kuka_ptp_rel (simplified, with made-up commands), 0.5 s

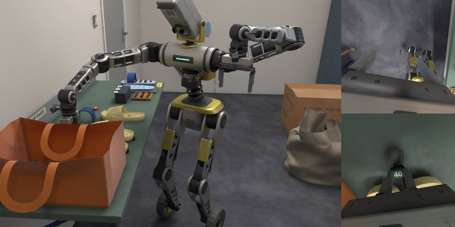R joints 85 35 -109 50 -79 71 -102, 574 -332 825, 0 -1 -100, -90 -44 0, 27. L joints 8 115 14 119 123 -96 33, 300 350 1123, 0 0 -100, 0 -100 0, 110. Torso joints 402. Base. Camera 1418 752 1486, -78 -49 -38, -53 85 0

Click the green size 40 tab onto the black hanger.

R: PTP_REL {A1 -1.14, A2 -0.69, A3 0.11, A4 -1.35, A5 0.09, A6 -0.57, A7 -0.65}
R: GRIP(45.9)
L: PTP_REL {A1 -0.03, A2 -0.06, A3 -0.05, A4 0.05, A5 -0.08, A6 0.05, A7 0.02}
